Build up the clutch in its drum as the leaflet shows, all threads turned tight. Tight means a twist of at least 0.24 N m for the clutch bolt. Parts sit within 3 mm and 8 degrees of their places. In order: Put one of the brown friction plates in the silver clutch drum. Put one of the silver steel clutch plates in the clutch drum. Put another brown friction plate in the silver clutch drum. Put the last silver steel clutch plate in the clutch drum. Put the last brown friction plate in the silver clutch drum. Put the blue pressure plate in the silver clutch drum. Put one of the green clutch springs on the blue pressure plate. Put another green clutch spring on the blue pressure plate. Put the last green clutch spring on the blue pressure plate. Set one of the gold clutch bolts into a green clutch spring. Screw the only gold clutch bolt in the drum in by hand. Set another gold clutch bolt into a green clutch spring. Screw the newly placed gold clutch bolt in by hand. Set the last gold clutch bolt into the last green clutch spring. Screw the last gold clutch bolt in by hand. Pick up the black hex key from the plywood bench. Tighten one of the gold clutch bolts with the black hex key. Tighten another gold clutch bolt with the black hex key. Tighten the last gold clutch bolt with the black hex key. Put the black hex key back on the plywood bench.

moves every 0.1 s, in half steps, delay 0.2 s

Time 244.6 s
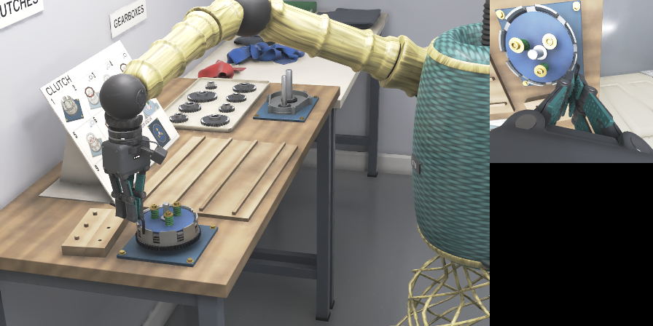C523 R439673610499600498438498422004e498600715

R500464500
R501450498e513474499
R501448498500496500500
R500466497500480493500
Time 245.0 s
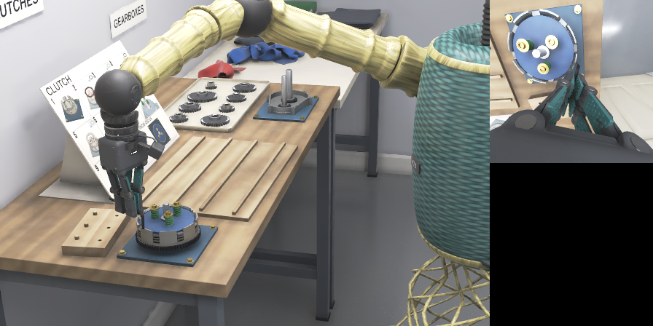C523 R439669609500600500438500422004e499599713

R501488496499458487500
R506500492500438490500
R512500487501422496500
R521500485500418500500
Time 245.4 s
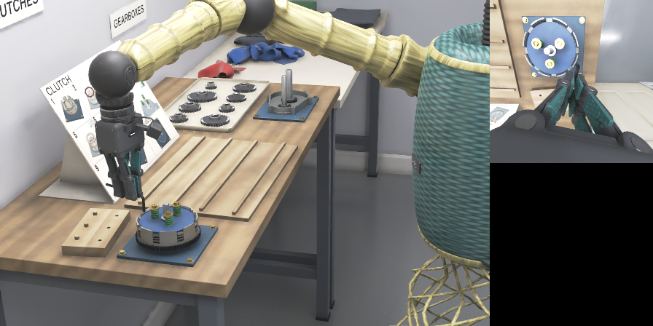C523 R439662609505600501451503413004e499599711

R525504483502418501500
R522506487502432501500
R521508488500448500500
R512506494500470500500e500500500
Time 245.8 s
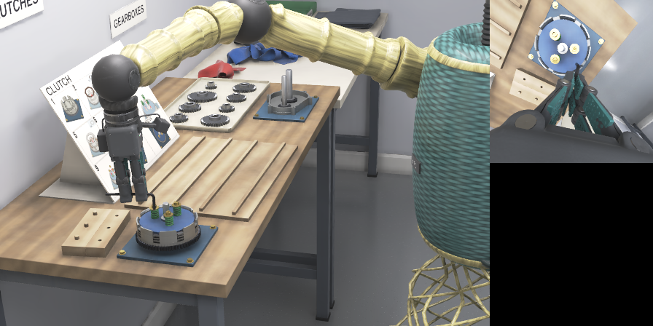C523 R443662606505600504509504401004e498602710

Re501496496
hold
hold
R508504506495500494500
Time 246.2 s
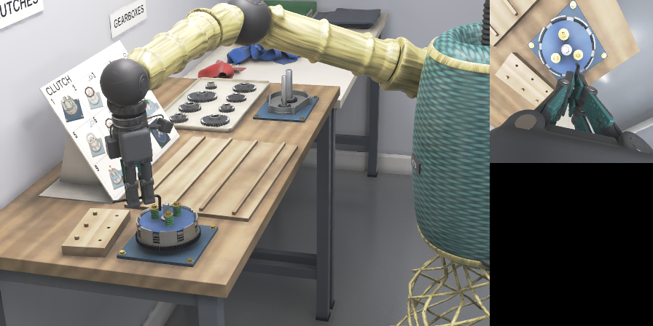C523 R446663605504600505534504406004e498603709

R517506510493500490500
R516506512493502492500
R511504508
R506504502
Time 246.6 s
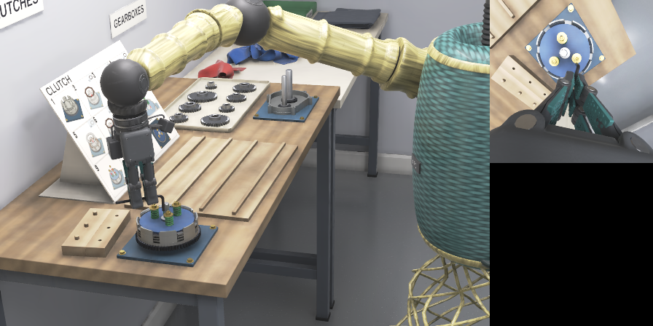C523 R447664606507600502534500406004e497604712

R503504500
R500506500
R500506500
R499508502500506500500
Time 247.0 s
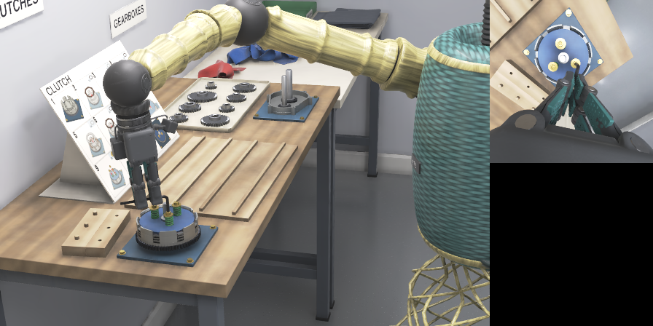C523 R449665606509600501533498406004e497605715

R499510504502514501500
R498510506500520503500
R498510506500522503500
R498510509499524502500
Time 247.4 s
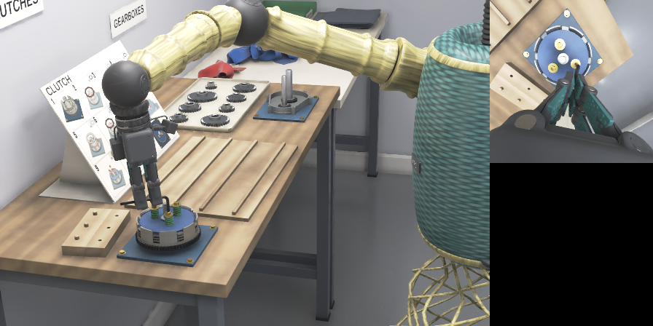C523 R449665607510600501528498404004e496605715

R498510509499522502500
R499510504500512503500
hold
hold
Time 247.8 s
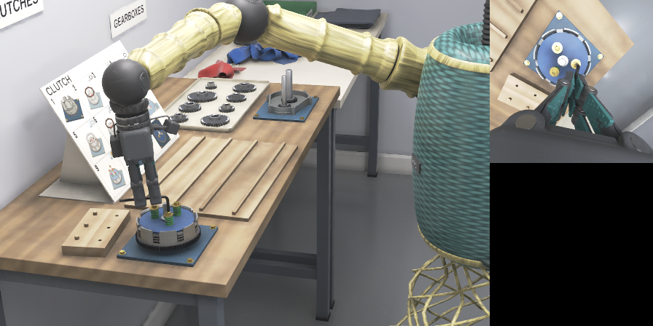C523 R448665609510600499512498401004e497604718

R500508503500514503500
R501506506500528503500
R503506510500534503500
R502508511500532500500
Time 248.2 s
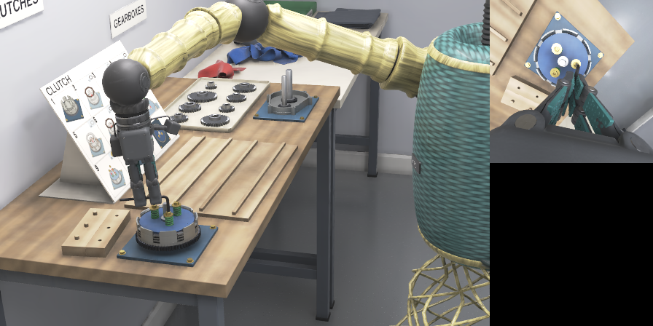C523 R448665609509600499506498400004e497603718

R501508513500532500500
R501506513502532501500
R500506510500532503500e508480513
R501506508502532501500
